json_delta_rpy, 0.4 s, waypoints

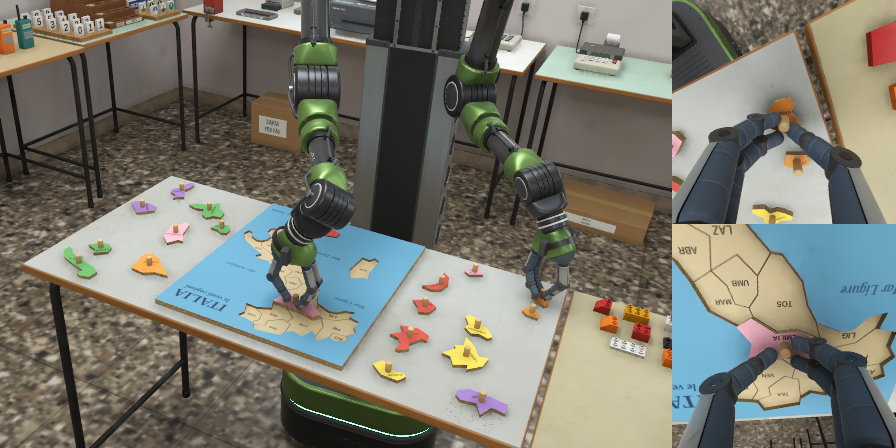R 553 -54 32, -2 4 -100, 4 100 4, 14, tips 0 -16 145, 12 16 147, -12 14 146. L 312 414 28, 0 0 -100, 57 82 0, 3, tips 0 11 146, 12 -12 148, -12 -7 146. Base. Camera 1589 337 828, -83 -25 -49, -33 94 6

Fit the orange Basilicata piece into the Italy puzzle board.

{"right": {"position": {"x": -2.9, "y": -4.9, "z": 26.4}, "grip": 0.12, "thumb": {"thumb_x": 0.0, "thumb_y": -0.4, "thumb_z": 0.0}, "index": {"index_x": 0.0, "index_y": -0.1, "index_z": -0.1}, "middle": {"middle_x": 0.0, "middle_y": 1.8, "middle_z": 0.5}}, "left": {"position": {"x": 3.1, "y": -5.0, "z": 30.7}, "rotation": {"roll": -0.2, "pitch": 0.3, "yaw": 0.2}, "grip": 0.00, "thumb": {"thumb_x": 0.0, "thumb_y": -4.5, "thumb_z": -1.3}, "index": {"index_x": 0.0, "index_y": 5.4, "index_z": -1.6}, "middle": {"middle_x": 0.0, "middle_y": -0.9, "middle_z": -0.4}}}
